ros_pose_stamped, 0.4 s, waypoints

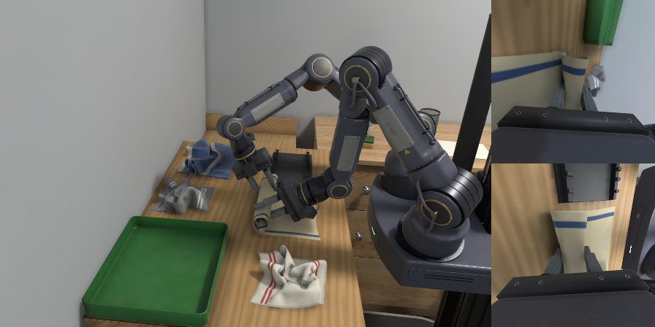R 484 -49 31, -50 0 -87, -87 0 50, 40. L 489 73 31, 87 -1 -50, 50 -1 87, 27. Base. Camera 418 1105 706, 10 -88 -46, -99 -13 2
right_pose: {position: {x: 0.4845, y: -0.0485, z: 0.0309}, orientation: {x: 0.682, y: -0.684, z: -0.184, w: 0.183}}
right_gripper: {position: 0.0399}
left_pose: {position: {x: 0.4887, y: 0.0735, z: 0.0309}, orientation: {x: 0.617, y: 0.608, z: 0.354, w: 0.353}}
left_gripper: {position: 0.0271}
base: {forward: 0.0000, left: 0.0000, turn_left: 0.000}

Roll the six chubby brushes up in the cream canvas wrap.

right_pose: {position: {x: 0.4843, y: -0.0485, z: 0.0306}, orientation: {x: 0.682, y: -0.683, z: -0.184, w: 0.184}}
right_gripper: {position: 0.0373}
left_pose: {position: {x: 0.4895, y: 0.0733, z: 0.0335}, orientation: {x: 0.617, y: 0.608, z: 0.353, w: 0.352}}
left_gripper: {position: 0.0422}
base: {forward: 0.0000, left: 0.0001, turn_left: 0.000}
